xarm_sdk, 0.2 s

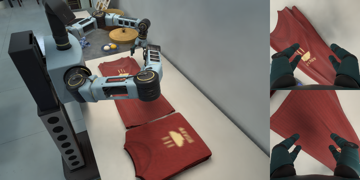R 426 -119 911, -14 5 -99, -73 67 13, 79, tips 18 -48 131, 19 48 131, -19 48 131, -19 -48 131. L 527 190 911, -14 6 -99, 73 -67 -14, 80, tips 18 48 131, 19 -48 131, -19 -48 131, -19 48 131. Base. Camera 63 -820 1595, 29 68 -68, 92 -40 -1
right.set_servo_cartesian([426.3, -119.2, 911.1, 172.4, -3.2, -132.0])
right.set_gripper_position(603)
right.move_thumb(18.5, -47.8, 130.9)
right.move_index(18.6, 47.7, 131.2)
right.move_middle(-18.6, 47.7, 130.9)
right.move_ring(-18.6, -47.9, 131.1)
left.set_servo_cartesian([527.0, 190.4, 911.1, -171.7, 2.9, 47.7])
left.set_gripper_position(607)
left.move_thumb(18.4, 48.1, 131.1)
left.move_index(18.6, -47.9, 131.3)
left.move_middle(-18.6, -47.9, 131.1)
left.move_ring(-18.6, 47.8, 131.2)
base.move(0.0, 0.0, 0.0)

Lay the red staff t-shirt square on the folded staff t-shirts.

right.set_servo_cartesian([392.6, -81.2, 912.6, 173.7, -3.3, -142.6])
right.set_gripper_position(607)
right.move_thumb(18.5, -47.7, 130.8)
right.move_index(18.6, 48.0, 131.2)
right.move_middle(-18.6, 48.1, 130.9)
right.move_ring(-18.6, -48.3, 131.1)
left.set_servo_cartesian([521.2, 149.7, 912.4, -173.7, 3.0, 37.1])
left.set_gripper_position(609)
left.move_thumb(18.4, 48.3, 131.1)
left.move_index(18.6, -48.3, 131.3)
left.move_middle(-18.6, -48.3, 131.1)
left.move_ring(-18.6, 48.4, 131.0)
base.move(-0.1, 0.0, 0.0)
